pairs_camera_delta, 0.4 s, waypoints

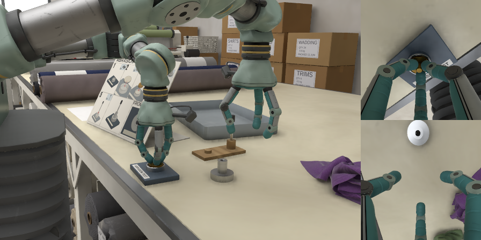R 158 16 759, -1 97 23, 100 -1 8, 72, tips 0 -45 147, 38 22 147, -38 22 147. L -62 96 864, -1 97 23, 25 23 -94, 8, tips 0 9 147, 12 -7 147, -11 -7 146. Base. Camera 339, 1 -97 -23

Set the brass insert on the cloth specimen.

R: position x=+0 y=+0 z=+0 grip=+1 thumb thumb_x=+0 thumb_y=+0 thumb_z=+0 index index_x=+0 index_y=+0 index_z=+0 middle middle_x=+0 middle_y=+0 middle_z=+0 | L: position x=+0 y=+0 z=+0 rotation rx=-0.1 ry=-0.1 rz=+0.1 grip=+19 thumb thumb_x=+0 thumb_y=+12 thumb_z=+0 index index_x=+8 index_y=-5 index_z=+0 middle middle_x=-8 middle_y=-5 middle_z=+0 | base forward=+1 left=+0 turn_left=-0.1
